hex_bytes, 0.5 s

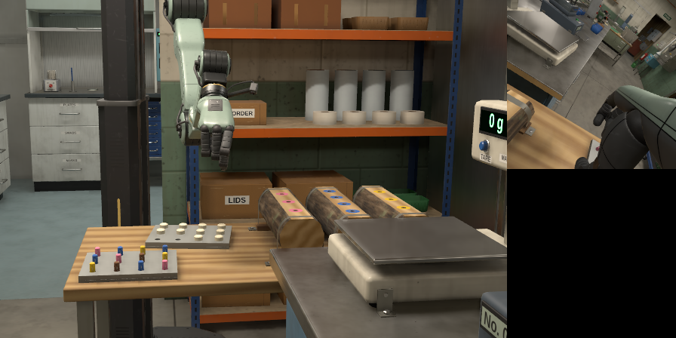R -68 278 1510, 1 100 0, 5 0 -100, 36, tips 20 16 142, 21 91 134, 8 53 90, -14 49 80. Base. Camera 1302, 0 18 98, 100 -1 0

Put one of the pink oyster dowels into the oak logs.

5AB9D19A67FD7F5A89D4680385D7C8814791804800800800800800800800800800
